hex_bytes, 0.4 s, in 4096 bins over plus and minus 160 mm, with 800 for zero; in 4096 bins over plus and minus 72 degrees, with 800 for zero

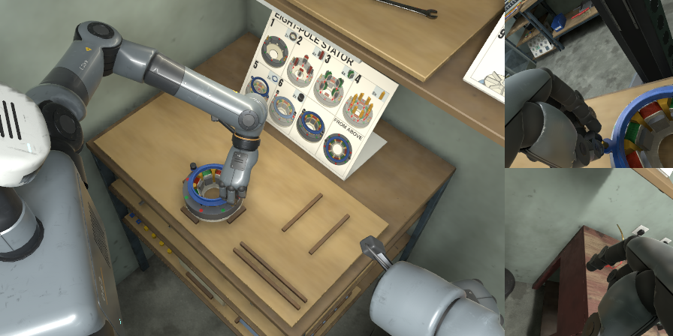R 252 706 240, 0 100 0, 95 0 31, 71, tips 17 -13 122, 29 105 124, 6 44 75, -13 40 67. L -54 1091 692, 0 100 -1, 30 1 95, 6, tips 17 -37 123, 25 -60 125, 6 -58 124, -13 -42 57. Base. Camera 1200, 0 82 57, 100 1 0

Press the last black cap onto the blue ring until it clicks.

80080080080080080042E80080080080080080080080080080080080080680783583080F80FFFF800800800800800800800800800800800800800800800
